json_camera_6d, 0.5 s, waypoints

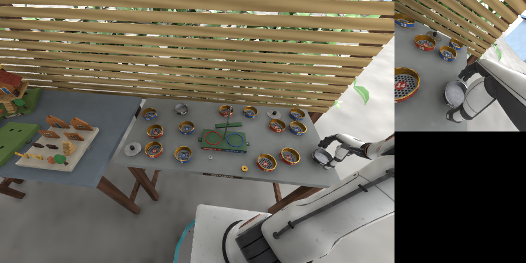R 659 122 793, -10 60 79, 36 -72 59, 112, tips 22 1 177, 33 133 178, 9 134 178, -14 57 94, -30 55 85. Base. Camera 736, 0 -63 -77
{"arm": {"position": [0.659, 0.122, 0.793], "rotation": [-0.929, -0.339, 0.145, 0.356, -0.724, 0.591], "gripper": 0.112, "thumb": [0.022, 0.001, 0.177], "index": [0.033, 0.133, 0.178], "middle": [0.009, 0.134, 0.178], "ring": [-0.014, 0.057, 0.094], "little": [-0.030, 0.055, 0.085]}, "base": [0.000, 0.000, 0.000]}

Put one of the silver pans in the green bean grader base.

{"arm": {"position": [0.659, 0.130, 0.803], "rotation": [-0.929, -0.339, 0.147, 0.357, -0.725, 0.589], "gripper": 0.096, "thumb": [0.022, 0.009, 0.177], "index": [0.033, 0.126, 0.178], "middle": [0.009, 0.124, 0.178], "ring": [-0.014, 0.057, 0.094], "little": [-0.030, 0.055, 0.084]}, "base": [0.000, 0.000, 0.001]}
